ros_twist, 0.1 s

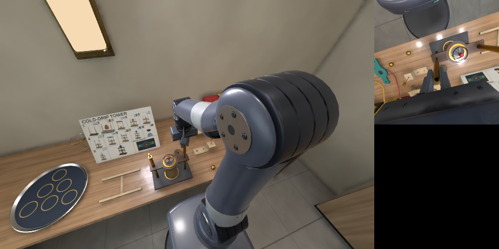R 374 25 281, 0 0 -100, 0 100 0, 16. Base. Camera 17 128 803, 66 -22 -72, -31 -95 0

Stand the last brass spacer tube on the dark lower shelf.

twist: {linear: {x: -0.003, y: 0.002, z: -0.111}, angular: {x: 0.00, y: 0.00, z: 0.00}}
gripper: {position: 0.011}
cmd_vel: {linear: {x: 0.000, y: 0.000}, angular: {z: 0.00}}
